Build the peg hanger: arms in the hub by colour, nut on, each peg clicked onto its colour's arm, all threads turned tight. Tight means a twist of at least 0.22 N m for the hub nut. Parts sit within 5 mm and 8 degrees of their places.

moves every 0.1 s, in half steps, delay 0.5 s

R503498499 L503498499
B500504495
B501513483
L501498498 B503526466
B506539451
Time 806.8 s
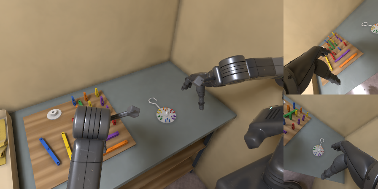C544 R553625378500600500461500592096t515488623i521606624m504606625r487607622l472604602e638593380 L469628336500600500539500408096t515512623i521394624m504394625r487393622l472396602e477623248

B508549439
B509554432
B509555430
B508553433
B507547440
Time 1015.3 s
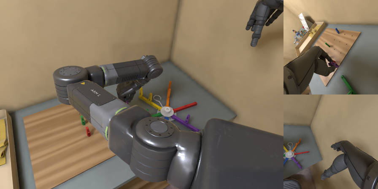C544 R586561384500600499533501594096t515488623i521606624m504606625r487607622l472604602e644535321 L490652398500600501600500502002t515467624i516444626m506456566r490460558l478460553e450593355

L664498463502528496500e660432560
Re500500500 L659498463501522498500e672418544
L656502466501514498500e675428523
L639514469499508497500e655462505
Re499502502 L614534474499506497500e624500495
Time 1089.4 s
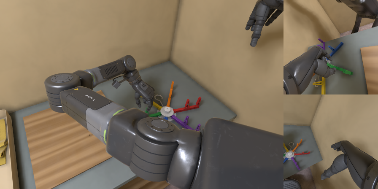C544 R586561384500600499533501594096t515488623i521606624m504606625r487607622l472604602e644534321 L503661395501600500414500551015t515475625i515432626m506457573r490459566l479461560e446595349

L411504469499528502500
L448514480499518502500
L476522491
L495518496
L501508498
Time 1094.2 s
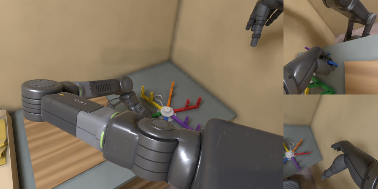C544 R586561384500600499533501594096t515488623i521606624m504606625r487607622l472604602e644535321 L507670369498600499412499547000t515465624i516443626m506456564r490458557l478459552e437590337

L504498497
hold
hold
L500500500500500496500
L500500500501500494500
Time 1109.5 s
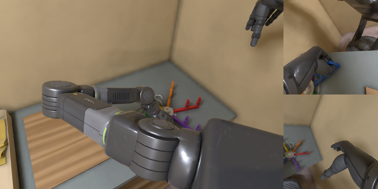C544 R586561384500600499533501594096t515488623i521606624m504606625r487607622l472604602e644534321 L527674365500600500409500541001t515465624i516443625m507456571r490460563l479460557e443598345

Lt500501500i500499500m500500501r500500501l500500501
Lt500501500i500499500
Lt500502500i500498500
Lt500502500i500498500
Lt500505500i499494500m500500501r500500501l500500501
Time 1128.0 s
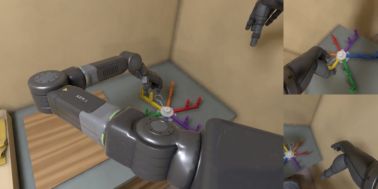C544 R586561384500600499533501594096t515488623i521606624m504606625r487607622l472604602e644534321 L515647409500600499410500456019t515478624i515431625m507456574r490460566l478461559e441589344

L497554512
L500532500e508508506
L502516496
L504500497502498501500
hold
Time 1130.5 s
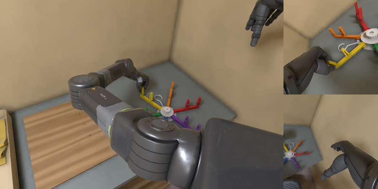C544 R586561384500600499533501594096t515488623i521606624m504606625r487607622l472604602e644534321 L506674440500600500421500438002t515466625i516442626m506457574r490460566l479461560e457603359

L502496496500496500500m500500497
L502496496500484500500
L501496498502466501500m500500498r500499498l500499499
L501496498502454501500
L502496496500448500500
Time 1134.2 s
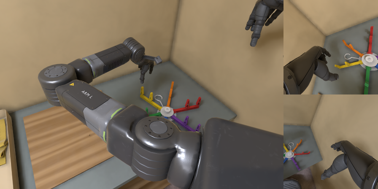C544 R586561384500600499533501594096t515488623i521606624m504606625r487607622l472604602e644534321 L510640428501600500452500412048t515497625i515410625m506456574r490460566l478461560e445588349

hold
hold
hold
hold
hold
hold
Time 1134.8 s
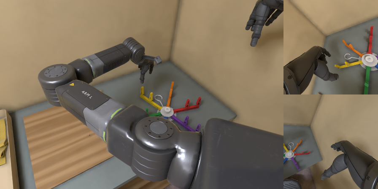C544 R586561384500600499533501594096t515488623i521606624m504606625r487607622l472604602e644534321 L510640428501600500452500412048t515497625i515410625m506456574r490460566l478461560e445588349

hold
hold
hold
hold
hold
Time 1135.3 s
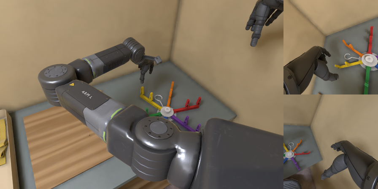C544 R586561384500600499533501594096t515488623i521606624m504606625r487607622l472604602e644534321 L510640428501600500452500412048t515497625i515410625m506456574r490460566l478461560e445588349

done
